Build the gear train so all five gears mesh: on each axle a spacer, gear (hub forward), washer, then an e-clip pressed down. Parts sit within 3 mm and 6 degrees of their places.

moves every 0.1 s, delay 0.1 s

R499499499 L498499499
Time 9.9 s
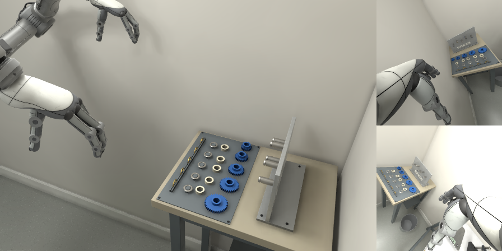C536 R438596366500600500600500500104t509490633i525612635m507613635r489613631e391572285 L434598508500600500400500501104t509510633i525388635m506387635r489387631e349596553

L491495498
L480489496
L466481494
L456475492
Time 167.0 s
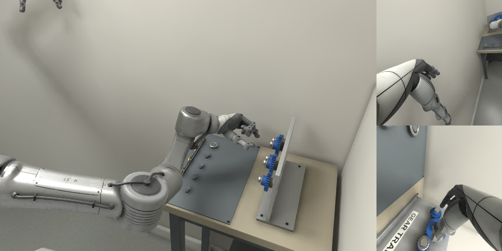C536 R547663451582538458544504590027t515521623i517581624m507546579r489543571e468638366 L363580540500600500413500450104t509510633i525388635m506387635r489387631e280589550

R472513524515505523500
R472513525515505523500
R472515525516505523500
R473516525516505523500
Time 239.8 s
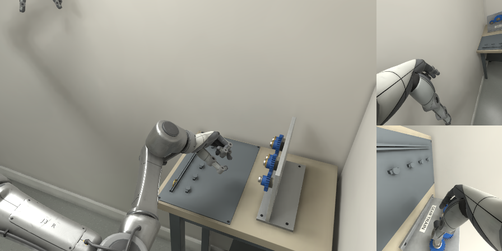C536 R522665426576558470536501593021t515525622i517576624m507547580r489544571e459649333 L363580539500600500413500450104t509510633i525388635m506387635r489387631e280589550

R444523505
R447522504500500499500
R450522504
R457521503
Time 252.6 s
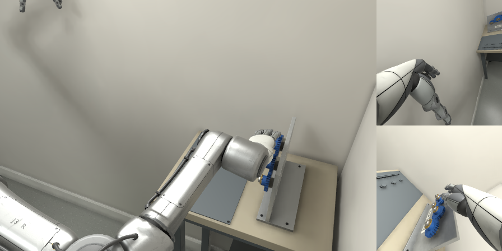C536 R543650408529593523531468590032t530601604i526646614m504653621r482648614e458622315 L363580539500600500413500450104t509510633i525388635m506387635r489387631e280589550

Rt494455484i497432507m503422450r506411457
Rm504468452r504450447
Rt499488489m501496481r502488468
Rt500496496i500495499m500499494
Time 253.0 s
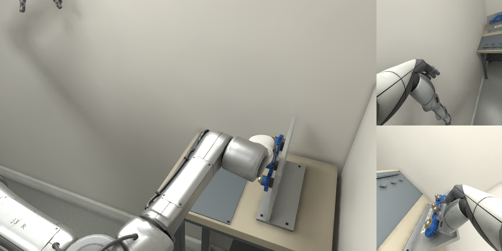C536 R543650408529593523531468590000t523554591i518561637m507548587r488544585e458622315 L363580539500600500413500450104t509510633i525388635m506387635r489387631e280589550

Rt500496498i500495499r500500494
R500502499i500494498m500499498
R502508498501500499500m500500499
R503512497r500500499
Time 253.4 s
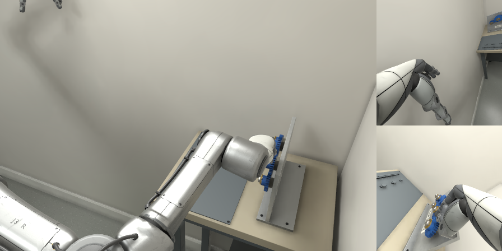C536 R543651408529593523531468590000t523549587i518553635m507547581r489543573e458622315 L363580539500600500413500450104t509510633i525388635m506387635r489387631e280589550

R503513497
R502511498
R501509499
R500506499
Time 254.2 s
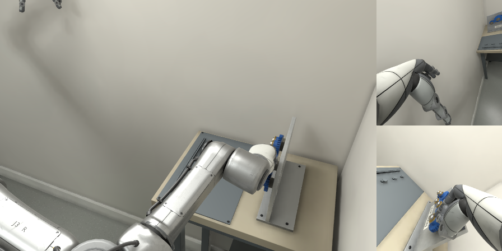C536 R545657407530592524531467589000t523548587i519552634m507547580r489543572e458626315 L363580539500600500413500450104t509510633i525388635m506387635r489387631e280589551

R501512498
R501513498
hold
R502512498
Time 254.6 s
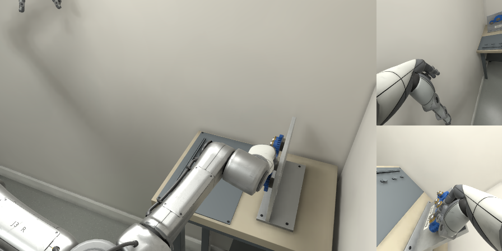C536 R545657407530592525530466589000t523548587i518552635m507547580r489543572e458626315 L362580540500600500413500450104t509510633i525388635m506387635r489387631e280589550

hold
hold
R501507499
R500502499
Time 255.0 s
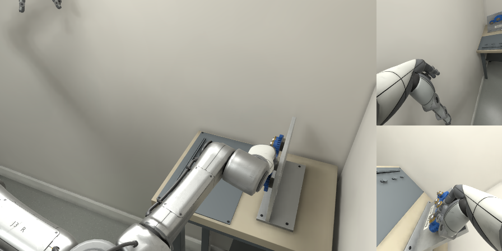C536 R545657407530592525530466589000t523548587i518552635m507547580r489543572e458626315 L362580540500600500413500450104t509510633i525388635m506387635r489387631e280589550

R500498500
R499493501
R500487506i500499500
R503482513
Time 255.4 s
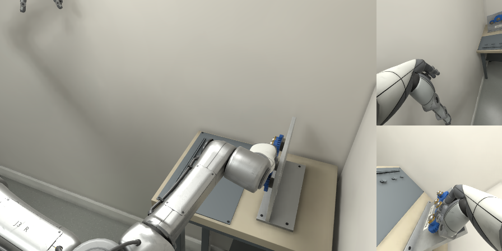C536 R545656408529593524531467589000t523548587i519551634m507547580r489543572e458626315 L364580539500600500413500450104t509510633i525388635m506387635r489387631e280589550

R507483521i500501500
R509487525
R508493523i500502501
R506498517500500500500i500502501
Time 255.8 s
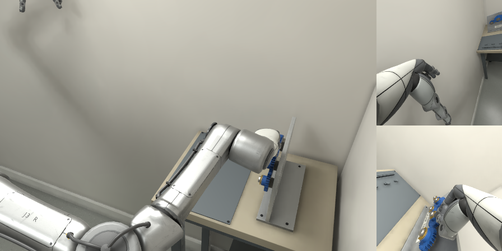C536 R549650417529593524531467589000t522548587i519550634m507547580r489543572e462624323 L363580539500600500413500450104t509510633i525388635m506387635r489387631e280589550

R503502508
R501503502
R500505498
R500505498e501501502
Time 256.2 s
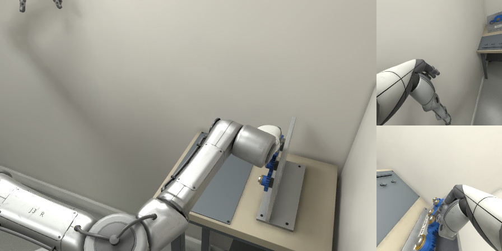C536 R550651420529593524531467589000t523548587i519552635m507547580r489543572e464625328 L363580539500600500413500450104t509510633i525388635m506387635r489387631e280589550

R500505498e501501502
R500505498e501501502
R501507498i499500500
R501509498
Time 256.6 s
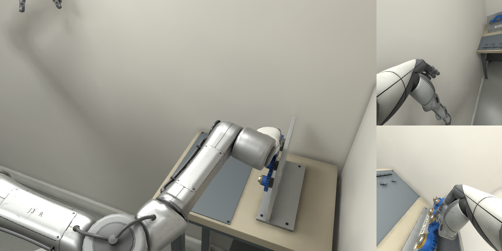C536 R550652420529592524531467589000t523548587i519552635m507547580r489543572e464625327 L363580539500600500413500450104t509510633i525388635m506387635r489387631e280589550

R502511498
R502512498
R502512498
hold
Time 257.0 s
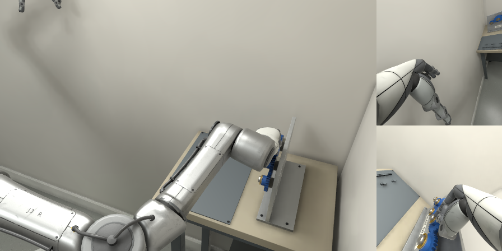C536 R550653420530592525530466589000t523548587i519552635m507547580r489543572e464626327 L362580540500600500413500450104t509510633i525388635m506387635r489387631e280589550

Ri500499500
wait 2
R502507498
R501502499
R500497499
R499493500
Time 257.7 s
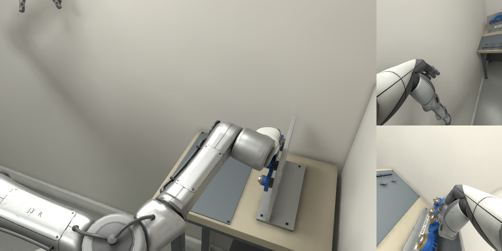C536 R550652420529592524530467589000t523548587i519551634m507547580r489543572e464626328 L363580540500600500413500450104t509510633i525388635m506387635r489387631e280589550

R500491505
R502493510
R505500517i500501500
R508507520
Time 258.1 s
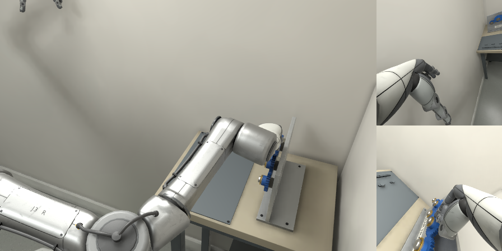C536 R551650422529593524531467589000t523548587i519551634m507547580r489543572e465624330 L363580539500600500413500450104t509510633i525388635m506387635r489387631e280589550

R507511520
R505513514
R503509507
R501507501
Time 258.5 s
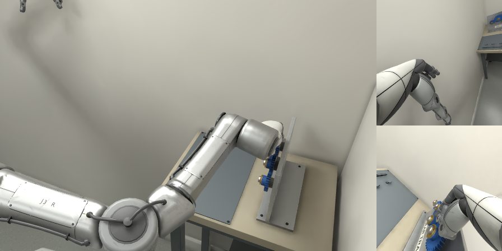C536 R554654430529593524531468589000t523548587i519552634m507547580r489543572e467627338 L363580540500600500413500450104t509510633i525388635m506387635r489387631e280589550

R500505498
R499505498
R500504498
R500506499i499503501
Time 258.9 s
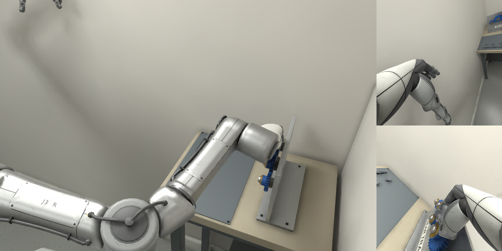C536 R555657430529593524531467589000t523548587i519552634m507547580r489543572e467628339 L363580539500600500413500450104t509510633i525388635m506387635r489387631e280589550

R500508498i499503501
R501509498
R501510498i500501500
R502511498i500499500
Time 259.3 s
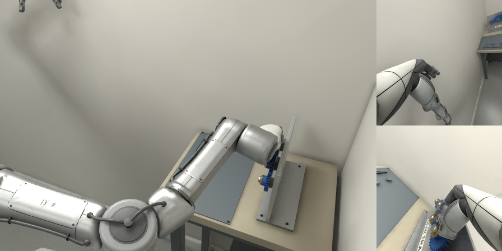C536 R555657430530592525530467589000t523548587i518556636m507547580r489543572e467629339 L363580539500600500413500450104t509510633i525388635m506387635r489387631e280589550

R501511497i500498500
Ri501495499
hold
Ri501493498
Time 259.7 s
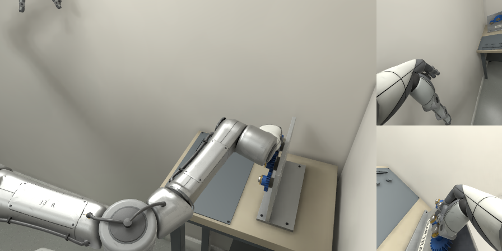C536 R554658430530592525530466589000t523548587i518557636m507547580r489543572e467629339 L362580540500600500413500450104t509510633i525388635m506387635r489387631e280589550

Ri501491497
Ri501491497
R503509495i501490496
R503511494i502490496
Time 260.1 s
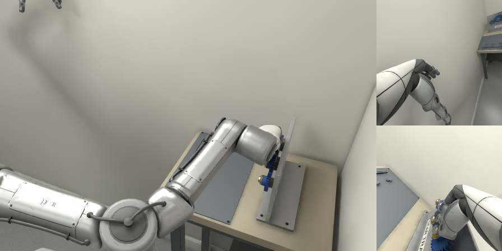C536 R554658431530592525530466589000t523548587i518555636m507547580r489543572e467629339 L362580540500600500413500450104t509510633i525388635m506387635r489387631e279589550

R503514494i502489496
R503516493i502487495
R504514492
Ri503485495
